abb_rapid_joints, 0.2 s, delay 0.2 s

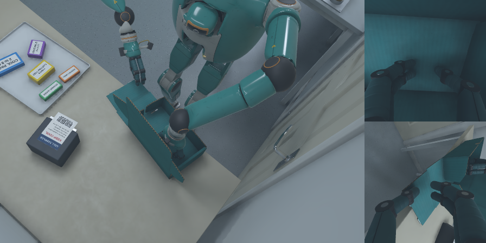R joints 96 65 -114 130 5 -23 82, 400 -52 884, 36 65 -67, 32 59 74, 20, tips 0 -19 146, 12 18 147, -12 18 147. L joints 113 49 -126 84 -59 50 118, 528 211 869, 1 -1 -100, 21 98 -1, 34, tips 0 26 145, 12 -26 146, -12 -25 147. Torso joints 474. Base. Camera 936 355 1963, -43 -14 -89, -61 77 17
T_ROB_R: MoveAbsJ [96.0,64.6,-113.9,130.0,5.4,-23.3,82.3], vmax, fine, tool0;
T_ROB_R: g_MoveTo 19.9;
T_ROB_R: Set_thumb [0.0,-19.3,145.7];
T_ROB_R: Set_index [11.5,17.6,146.5];
T_ROB_R: Set_middle [-11.5,17.9,146.5];
T_ROB_L: MoveAbsJ [113.4,48.8,-126.4,84.2,-59.4,50.4,117.9], vmax, fine, tool0;
T_ROB_L: g_MoveTo 34.4;
T_ROB_L: Set_thumb [0.0,25.9,145.2];
T_ROB_L: Set_index [11.5,-25.6,146.5];
T_ROB_L: Set_middle [-11.5,-25.4,146.6];
Set_torso [474.1];
Set_base [0.0,0.0,0.0];

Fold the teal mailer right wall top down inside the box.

T_ROB_R: MoveAbsJ [88.8,78.2,-115.0,131.7,-2.5,-11.6,75.4], vmax, fine, tool0;
T_ROB_R: g_MoveTo 52.8;
T_ROB_R: Set_thumb [0.0,-35.2,145.7];
T_ROB_R: Set_index [11.5,34.4,146.5];
T_ROB_R: Set_middle [-11.5,34.9,146.5];
T_ROB_L: MoveAbsJ [112.5,48.4,-126.6,83.7,-59.7,49.6,117.8], vmax, fine, tool0;
T_ROB_L: g_MoveTo 40.8;
T_ROB_L: Set_thumb [0.0,28.7,146.4];
T_ROB_L: Set_index [11.5,-32.8,148.5];
T_ROB_L: Set_middle [-11.5,-26.1,146.7];
Set_torso [473.3];
